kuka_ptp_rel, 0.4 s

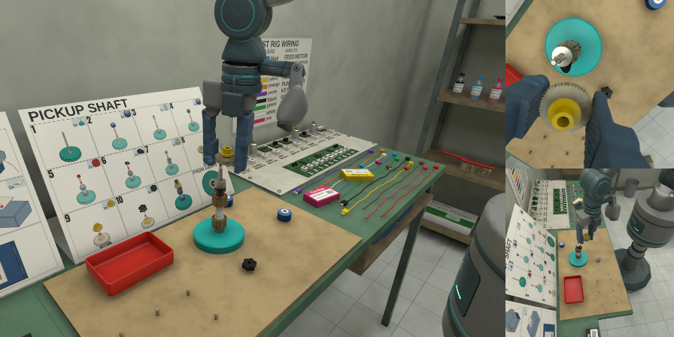R joints -16 33 99 0 48 -87, 574 152 1002, 1 0 -100, -97 -23 -1, 38. Torso joints 221. Base. Camera 283 630 1248, 43 -80 -41, -87 -50 6

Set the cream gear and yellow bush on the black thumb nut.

PTP_REL {A1 -4.93, A2 4.43, A3 7.56, A4 -0.14, A5 -11.98, A6 5.07}
GRIP(34.1)
